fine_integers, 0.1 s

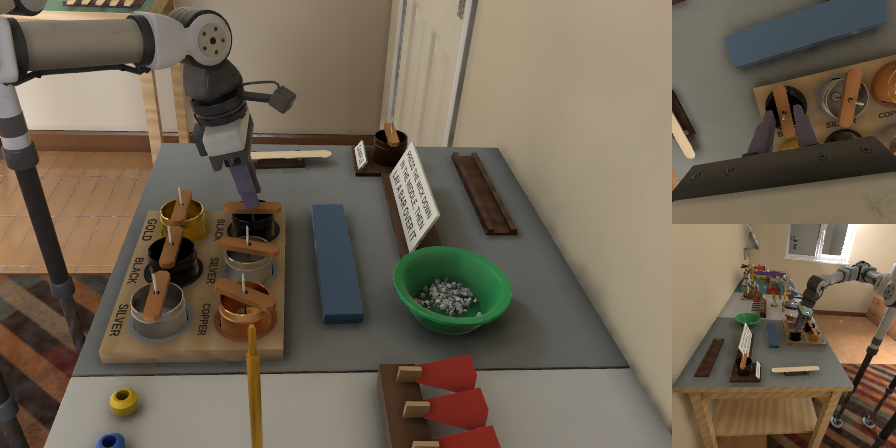R 581 -161 85, 25 1 -97, 1 -100 0, 27. Base. Camera 647 -869 529, 6 82 -57, 100 -5 5
58123,-16077,8474,-31111,-226,-3989,2677,0,0,0

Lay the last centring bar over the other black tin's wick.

57627,-16139,12673,-31106,-228,-3986,6677,-5,-9,-3
